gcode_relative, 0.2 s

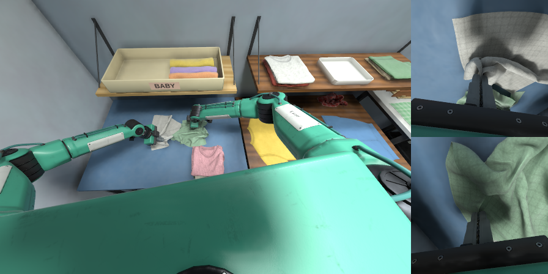R 683 -22 38, 38 17 -91, -92 18 -35, 2. L 579 182 57, 13 -38 -92, 98 -11 19, 2. Base. Camera 122 -11 807, 49 -9 -87, -18 -98 0

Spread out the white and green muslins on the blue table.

T1 G91 G1 X0.0 Y0.0 Z0.0 A0.0 B0.0 C0.0 S0.0
T2 G91 G1 X-0.2 Y0.5 Z0.1 A0.0 B0.0 C0.0 S1.0
